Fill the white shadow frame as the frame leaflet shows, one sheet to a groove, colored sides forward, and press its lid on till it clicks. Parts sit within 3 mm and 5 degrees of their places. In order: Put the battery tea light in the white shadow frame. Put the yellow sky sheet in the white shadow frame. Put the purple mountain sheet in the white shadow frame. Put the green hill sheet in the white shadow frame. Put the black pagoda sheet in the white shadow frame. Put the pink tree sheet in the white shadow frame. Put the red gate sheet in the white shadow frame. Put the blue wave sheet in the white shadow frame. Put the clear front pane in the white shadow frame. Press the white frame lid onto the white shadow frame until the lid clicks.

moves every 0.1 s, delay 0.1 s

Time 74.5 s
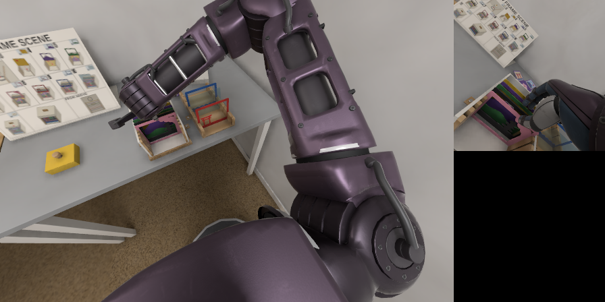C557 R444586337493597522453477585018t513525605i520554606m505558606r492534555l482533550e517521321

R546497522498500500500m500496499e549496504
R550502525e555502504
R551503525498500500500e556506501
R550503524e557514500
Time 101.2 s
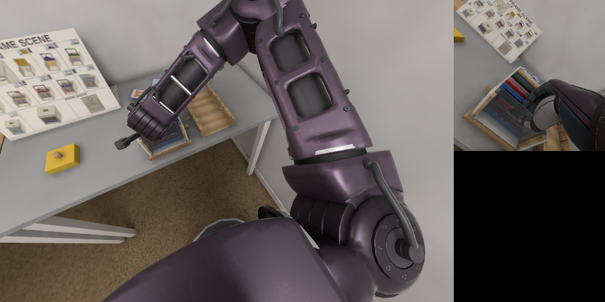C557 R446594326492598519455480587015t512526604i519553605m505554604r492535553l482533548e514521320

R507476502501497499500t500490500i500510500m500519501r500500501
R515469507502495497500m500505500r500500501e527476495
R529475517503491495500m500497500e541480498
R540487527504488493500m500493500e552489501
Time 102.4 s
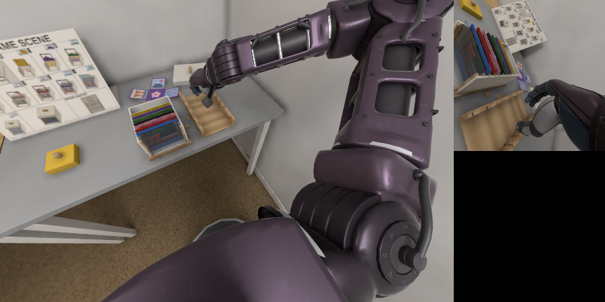C557 R484582353503595531419484557035t512516604i520563605m506564606r492534555l482533550e566526317

R515499511
R505499504501498498500
R500500500
hold
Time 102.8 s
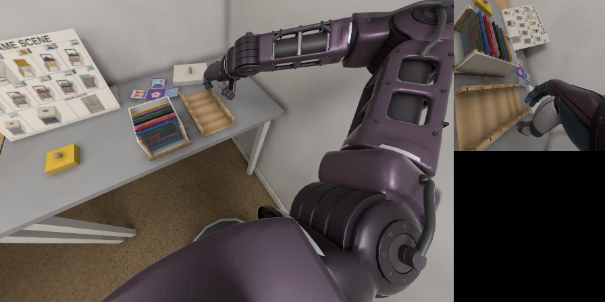C557 R492583358505594535414486549035t512516604i520563605m506564606r492534555l482533550e574530314

hold
B503499503
B513497511
B528495523
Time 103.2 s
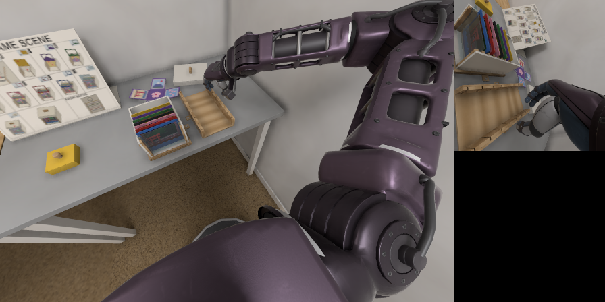C557 R492582359505594535414487549035t512516604i520563605m506564606r492534555l482533550e573530315

B542493534
B552491543
B558490548
B559490550
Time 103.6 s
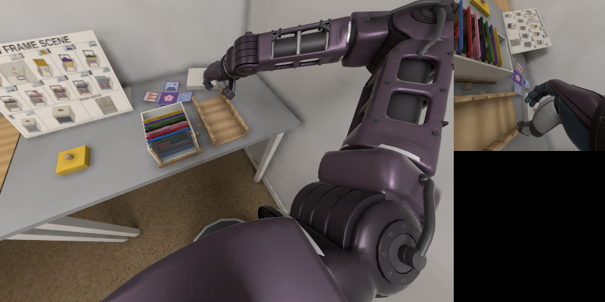C557 R492582359505593535414486549035t512516604i520563605m506564606r492534555l482533550e570530320

B556491548
B551492543
B542493535
B528494524
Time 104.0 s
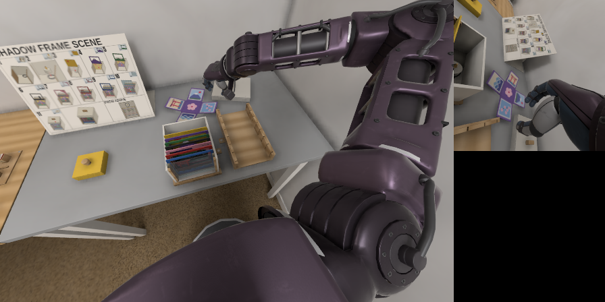C558 R492583358505594535414487549035t512516604i520563605m506564606r492534555l482533550e573529314

B514497511
hold
hold
hold
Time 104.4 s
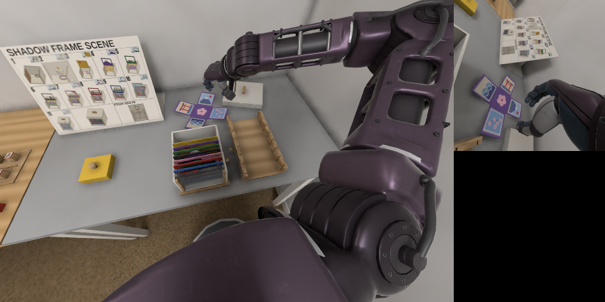C558 R493582358505594535414487549035t512516604i520563605m506564606r492534555l482533550e574529313

hold
hold
hold
hold
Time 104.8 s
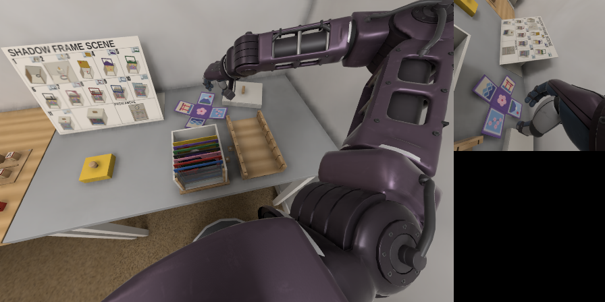C557 R492583358505594535414487549035t512516604i520563605m506564606r492534555l482533550e573529314

R506505510501498499500
R514512522502495497500e507515500
R522520534503492496500
R525522538503491495500
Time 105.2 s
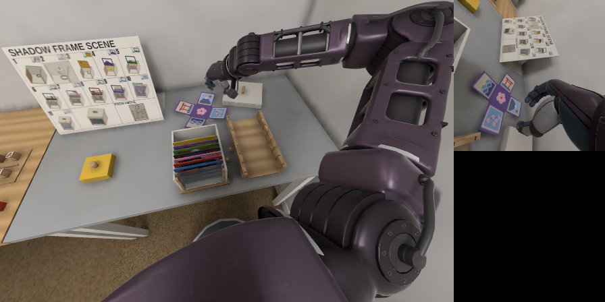C557 R495585363506593536412488546035t512516604i520563605m506564606r492534555l482533550e575532315

R527523541504490495500e504516501
R527523542504490495500
R527524542504490495500
R527523542504490495500
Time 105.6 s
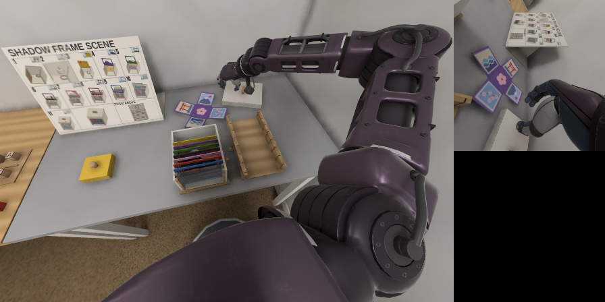C557 R505594378507591540406492534035t512516604i520563605m506564606r492534555l482533550e576538315

R527523541504490495500
R526522540504491495500
R522519534504492495500
R516514525504494496500
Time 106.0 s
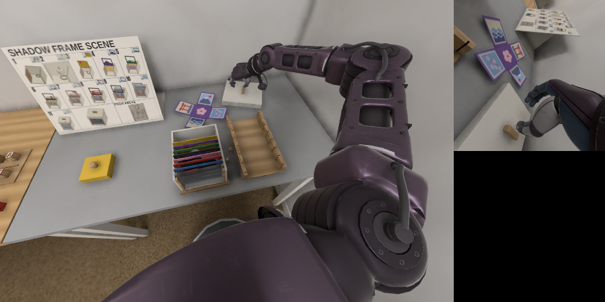C557 R516603395507589545402497521035t512516604i520563605m506564606r492534555l482533550e571547319

R509507513
hold
hold
hold
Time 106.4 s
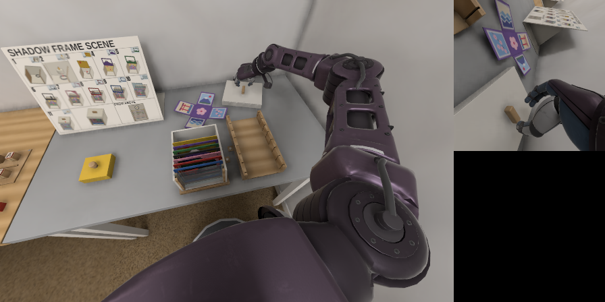C557 R521607402508588548401500516035t512516604i520563605m506564606r492534555l482533550e567552321

hold
R500510504500499500500t501502500i500499500m500498499
R501521507t501507499i500496499m500496499r500500499l500500499
R500524507t500502500i500499500m500499500r500499500l501500500
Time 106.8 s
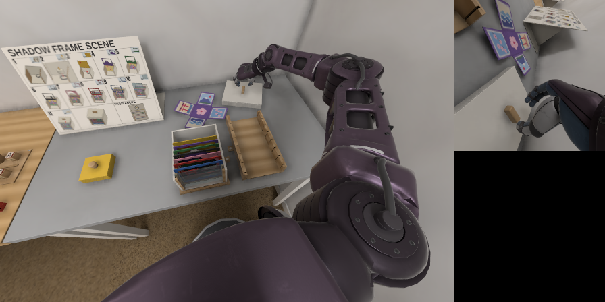C557 R521607402508587548401500516035t512516604i520563605m506564606r492534555l482533550e567553321

R500519504t500506499i500497499m500497499r500500499l500500499
R500510501t500501500i500500501m500499500r500500501l500500501
Rt500506499i500497500m500497499r500500499l500500499
Rt500497501i500500501m500501501r500500501l500500501
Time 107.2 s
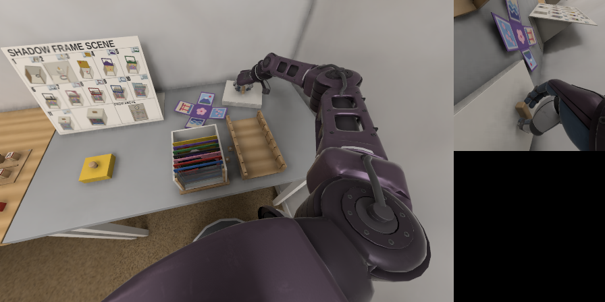C557 R521616405507588548401500515026t513521604i520560605m506560604r492534555l482533549e563559322

Rt500502501i500495500m500496501
Ri500495500
Rt500504500i500494500m500495500
Rt500504500i500494500m500494500
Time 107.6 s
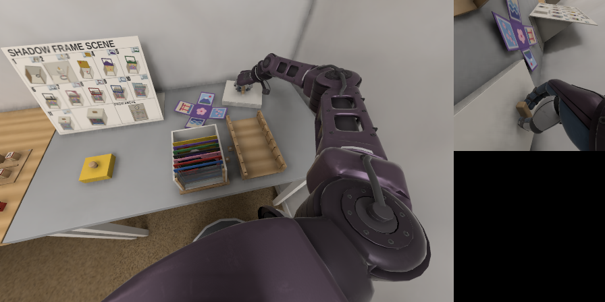C557 R521616405507587548401500515020t513523605i520556605m506556605r492534555l482533550e563559322

Rt500504500i500495500m500495500
Rt500504500i500494500m500495500
Rt500504500i500494500m500494500
Rt499500500i500499500m500496500
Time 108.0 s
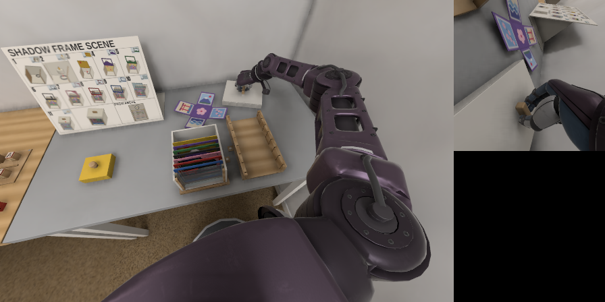C557 R521616405507587548401500515012t513526605i520551606m506551606r492534556l482533550e563559322

Rt500506498i500497498m499498498l500500499
Rt501511496i499495497m499497497r500500498l501500498
Ri499495498
R499499499r500500497l501500498
Rm500496499l501500498
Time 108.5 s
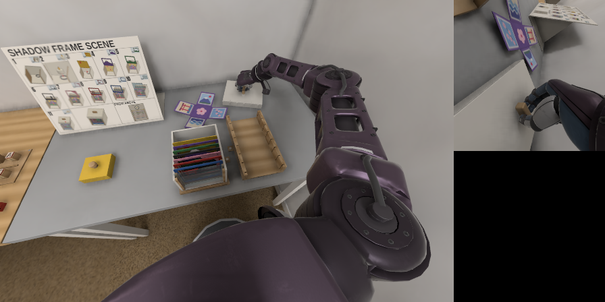C557 R521616405507587548401500515010t513527604i520550605m505550605r492534555l482533549e563559322

Rr500500498
Rr500500498l500500498
hold
R499496499m500496498r500500498l500500498
R499491499
R500482498r500500498l500501498
R500473498e505483500
